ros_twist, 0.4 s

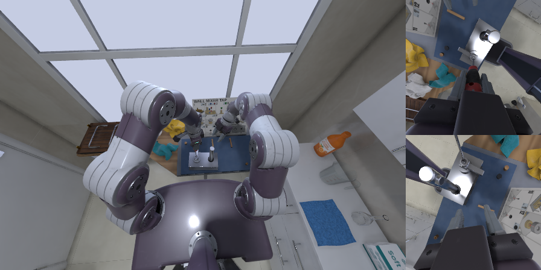R 453 -135 196, -19 36 -91, 87 50 1, 48. L 365 5 272, -1 0 -100, -98 -21 1, 33. Base. Camera 10 -7 927, 54 -5 -84, -9 -100 0

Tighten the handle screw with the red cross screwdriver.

right_twist: {linear: {x: 0.000, y: 0.000, z: 0.000}, angular: {x: 0.00, y: 0.00, z: 0.00}}
right_gripper: {position: 0.048}
left_twist: {linear: {x: 0.000, y: -0.001, z: 0.000}, angular: {x: 0.00, y: -0.01, z: -1.97}}
left_gripper: {position: 0.023}
cmd_vel: {linear: {x: 0.000, y: 0.000}, angular: {z: 0.000}}
